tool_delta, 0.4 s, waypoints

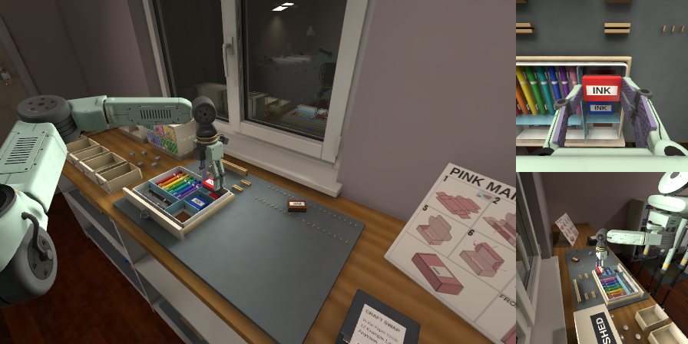R -159 462 673, -1 100 0, 79 1 -61, 62. Base. Camera 563, 0 54 84, 100 0 0

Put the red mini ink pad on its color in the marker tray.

R500501512499500500496 B500500500
